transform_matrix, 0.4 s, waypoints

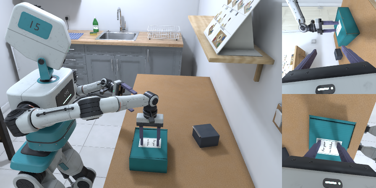R 568 -26 901, 1 0 -100, -100 -1 -1, 70. L 448 214 1002, 77 -63 -14, -16 2 -99, 110. Base. Camera 619 -949 1673, -9 88 -47, 99 11 0
right matrix: 0.006 -1.000 0.015 0.568 -1.000 -0.006 0.000 -0.026 0.000 -0.015 -1.000 0.901; gripper: 0.070
left matrix: -0.621 -0.163 0.767 0.448 -0.779 0.017 -0.627 0.214 0.089 -0.986 -0.138 1.002; gripper: 0.110
base: 0.000 0.000 0.000

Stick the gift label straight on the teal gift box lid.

right matrix: 0.006 -1.000 0.013 0.568 -1.000 -0.006 -0.002 -0.027 0.002 -0.013 -1.000 0.893
left matrix: -0.620 -0.164 0.767 0.448 -0.779 0.017 -0.627 0.214 0.090 -0.986 -0.138 1.001
